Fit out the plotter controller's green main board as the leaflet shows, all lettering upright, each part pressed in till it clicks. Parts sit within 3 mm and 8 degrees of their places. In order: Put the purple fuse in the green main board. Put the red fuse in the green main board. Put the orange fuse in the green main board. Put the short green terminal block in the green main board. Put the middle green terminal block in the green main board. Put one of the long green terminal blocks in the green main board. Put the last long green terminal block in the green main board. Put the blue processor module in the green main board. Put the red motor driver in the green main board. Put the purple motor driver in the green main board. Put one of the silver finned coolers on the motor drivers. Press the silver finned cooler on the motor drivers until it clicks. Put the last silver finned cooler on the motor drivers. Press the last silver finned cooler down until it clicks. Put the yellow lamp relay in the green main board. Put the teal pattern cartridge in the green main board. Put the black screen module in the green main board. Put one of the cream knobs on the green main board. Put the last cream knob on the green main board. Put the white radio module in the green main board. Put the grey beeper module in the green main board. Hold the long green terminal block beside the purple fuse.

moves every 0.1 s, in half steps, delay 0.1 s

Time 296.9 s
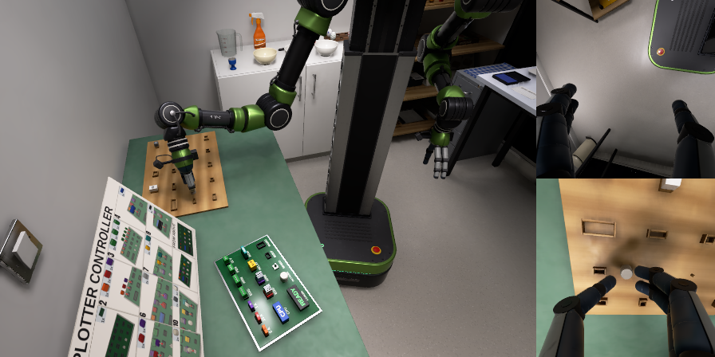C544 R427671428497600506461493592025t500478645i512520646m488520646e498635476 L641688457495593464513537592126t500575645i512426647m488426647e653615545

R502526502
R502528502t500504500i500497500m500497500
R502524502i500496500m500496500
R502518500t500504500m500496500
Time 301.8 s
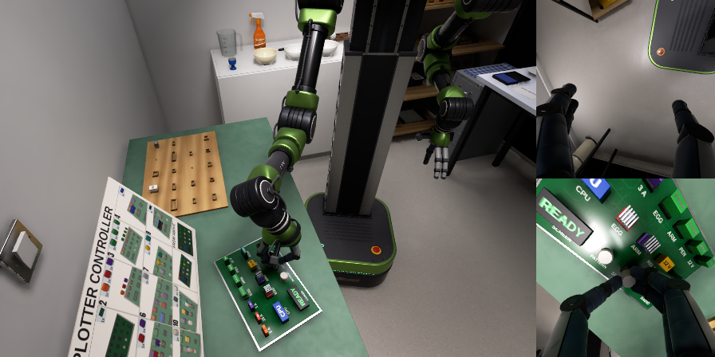C544 R497671355488599501402488516009t500488643i512514646m488514646e515624438 L641688457495593464513537592126t500575645i512426647m488426647e653615545

R503502504
hold
hold
hold
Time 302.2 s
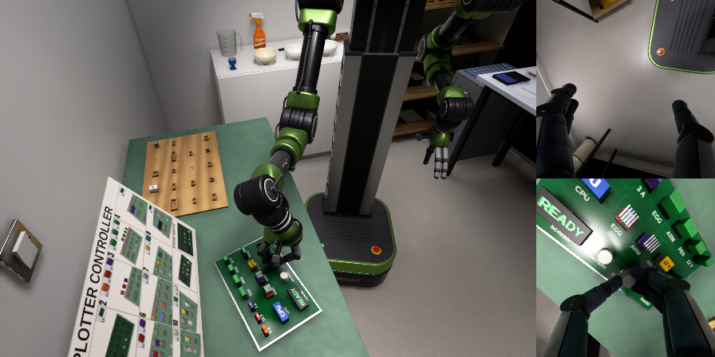C544 R497671356485599499402486517009t500488643i512514646m488514646e516625440 L641688457495593464513537592126t500575645i512426647m488426647e653615545

hold
R500500500498500500500
R500502500
R500506500
R500510502
R500512502t500527485i500471484
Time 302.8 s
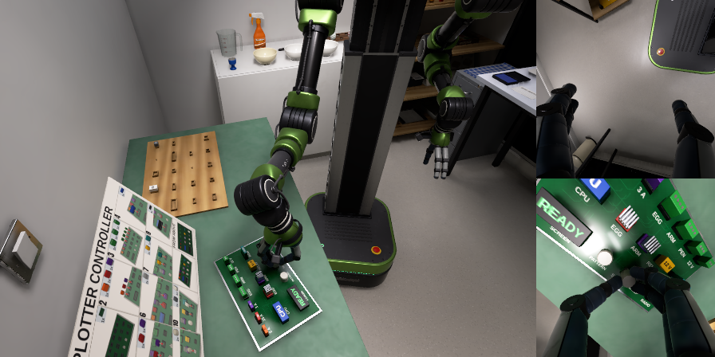C544 R497672355485599499402486517009t500488643i512514646m488514646e516625440 L641688457495593464513537592126t500575645i512426647m488426647e653615545

R500514502
R500514502
R500514502
R500514502
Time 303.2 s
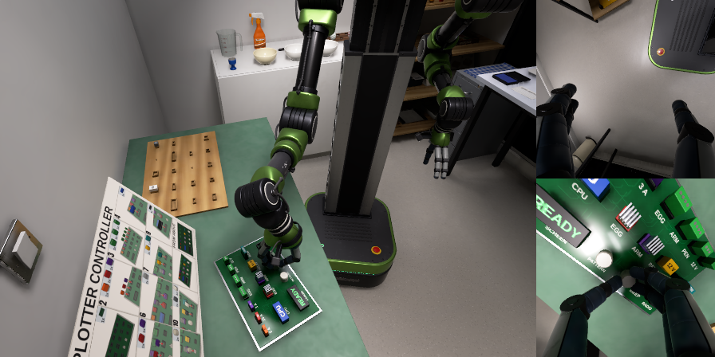C544 R497674355485599499402486517009t500488643i512514646m488513646e516625440 L641688457495593464513537592126t500575645i512426647m488426647e653615545

R502518502
R500522502
R500524502
R500524502
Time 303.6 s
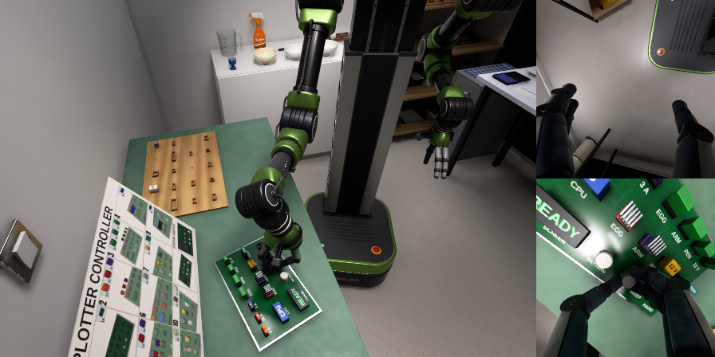C544 R497675355485599498402486517008t500488643i512513645m488513645e516625440 L642688457495593464513537592126t500575645i512426647m488426647e653615545

R500502498500500500500t500530480i500474487m500474487
R500500500
hold
hold
